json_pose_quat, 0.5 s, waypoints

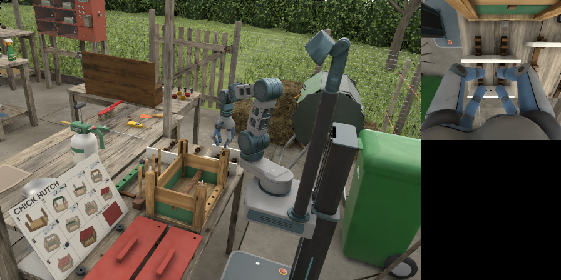R 386 -214 179, 0 0 -100, 71 -71 0, 40, tips 0 -29 157, 29 0 157, 0 29 157, -30 0 157. Base. Camera 4 1245 950, 26 -85 -45, -94 -33 8
{"arm": {"position": [0.386, -0.214, 0.179], "rotation": [0.001, -0.923, -0.384, 0.000], "gripper": 0.040, "thumb": [0.000, -0.029, 0.157], "index": [0.029, 0.000, 0.157], "middle": [0.000, 0.029, 0.157], "ring": [-0.030, 0.000, 0.157]}, "base": [0.000, 0.000, 0.000]}

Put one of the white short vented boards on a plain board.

{"arm": {"position": [0.386, -0.197, 0.071], "gripper": 0.039, "index": [0.030, 0.000, 0.157]}}
